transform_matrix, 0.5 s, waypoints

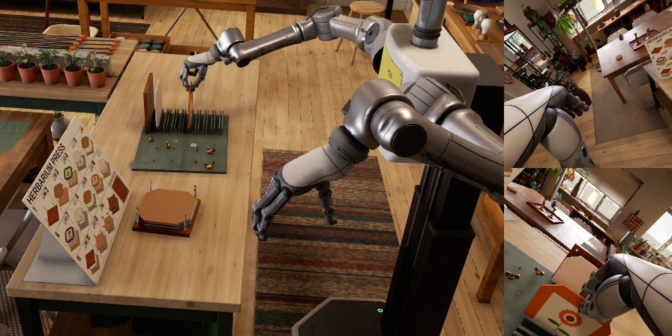R 679 -568 169, 20 1 -98, 98 2 20, 0, tips 17 44 134, 26 60 135, 7 59 136, -11 44 69. L 403 614 514, 0 0 -100, -97 -26 0, 104, tips 9 10 133, 25 -112 135, 6 -113 135, -11 -113 131. Base. Camera 507 1358 1107, -3 -83 -55, -100 0 6
right matrix: -0.019 0.979 0.201 0.679 1.000 0.018 0.006 -0.568 0.003 0.202 -0.979 0.169; gripper: 0.000; thumb: 0.017 0.044 0.134; index: 0.026 0.060 0.135; middle: 0.007 0.059 0.136; ring: -0.011 0.044 0.069
left matrix: 0.261 -0.965 -0.001 0.403 -0.965 -0.261 -0.004 0.614 0.004 0.002 -1.000 0.514; gripper: 0.104; thumb: 0.009 0.010 0.133; index: 0.025 -0.112 0.135; middle: 0.006 -0.113 0.135; ring: -0.011 -0.113 0.131
base: 0.000 0.000 0.000

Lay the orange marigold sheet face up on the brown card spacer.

right matrix: -0.018 0.980 0.196 0.679 1.000 0.019 0.000 -0.568 -0.003 0.196 -0.981 0.225; thumb: 0.018 0.060 0.128; index: 0.024 0.052 0.132; middle: 0.006 0.049 0.131; ring: -0.011 0.045 0.063
left matrix: 0.253 -0.968 0.000 0.403 -0.968 -0.253 -0.004 0.614 0.004 0.001 -1.000 0.514
